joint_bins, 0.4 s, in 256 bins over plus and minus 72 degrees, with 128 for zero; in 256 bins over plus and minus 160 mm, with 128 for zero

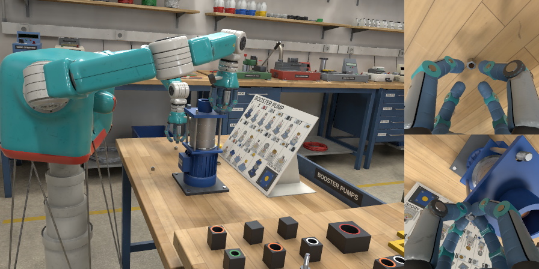R joints 106 32 -74 68 108 -98 -40, 509 -61 265, -7 3 -100, -18 98 4, 7, tips 0 -9 121, 8 0 120, 0 11 121, -12 0 122. L joints 76 81 -88 125 -96 68 -16, 370 324 46, 0 0 -100, 23 -97 0, 28, tips 0 20 123, 21 0 123, 0 -21 123, -21 0 123. Torso joints 349. Base. Camera 387 -1174 498, 6 96 -27, 100 -4 7

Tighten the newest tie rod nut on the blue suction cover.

126 126 130 119 134 124 133 15 129 112 138 150 128 145 129 153 148 101 128 150 128 128 128 128 128 128 128 55 128 128 128 128 128 128 128 128 128 128 128 128 128 128 128 128
